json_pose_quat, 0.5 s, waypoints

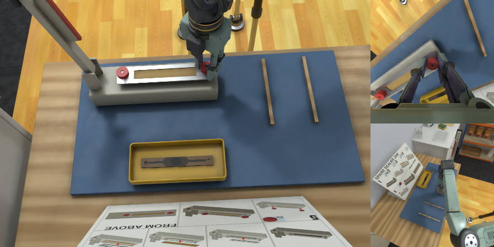R 673 -178 906, 0 0 -100, 68 73 0, 26. Camera 1113 -260 1580, -42 2 -91, 16 98 -6
{"arm": {"position": [0.673, -0.178, 0.906], "rotation": [0.002, -0.366, -0.931, -0.001], "gripper": 0.026}}

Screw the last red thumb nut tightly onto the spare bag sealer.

{"arm": {"position": [0.673, -0.178, 0.908], "rotation": [0.000, -0.261, -0.965, -0.004], "gripper": 0.041}}
